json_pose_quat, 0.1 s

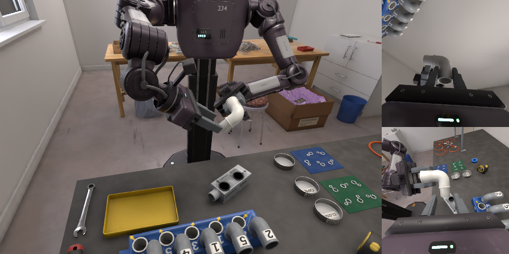R 638 -60 254, -18 80 -57, 98 14 -11, 42. L 589 4 269, 96 -17 23, -4 73 68, 33. Camera 1102 -152 543, -83 6 -55, 6 100 2
{"right": {"position": [0.638, -0.060, 0.254], "rotation": [0.380, -0.598, -0.653, -0.267], "gripper": 0.042}, "left": {"position": [0.589, 0.004, 0.269], "rotation": [0.748, 0.284, 0.552, 0.234], "gripper": 0.033}}

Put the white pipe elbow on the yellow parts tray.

{"right": {"position": [0.634, -0.042, 0.241], "rotation": [0.378, -0.599, -0.652, -0.269]}, "left": {"position": [0.590, 0.004, 0.269], "gripper": 0.000}}
